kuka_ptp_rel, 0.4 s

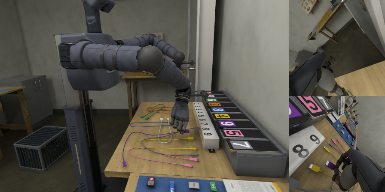R joints 87 13 -116 85 -97 101 -27, 484 -132 43, -20 -3 -98, 13 -99 0, 0, tips 17 38 107, 19 51 108, 7 44 67, -10 42 59, -22 41 54. L joints 112 63 -130 111 -94 106 -28, 389 412 145, -18 -7 -98, 34 -94 0, 71, tips 15 12 123, 15 -104 124, 6 -43 74, -10 -40 67, -21 -39 60. Torso joints 703. Base. Camera 535 -877 432, -26 93 -28, 97 25 -5

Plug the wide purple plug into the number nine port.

R: PTP_REL {A1 -2.10, A2 0.20, A3 -1.22, A4 -6.02, A5 -1.93, A6 -2.58, A7 -3.82}
R: GRIP(0.3)
R: SET_thumb({thumb_x 0.0, thumb_y 2.1, thumb_z -1.4})
R: SET_index({index_x 0.9, index_y -2.0, index_z -2.3})
L: PTP_REL {A1 0.02, A2 -0.07, A3 0.03, A4 0.13, A5 0.08, A6 0.07, A7 0.20}
L: GRIP(71.5)
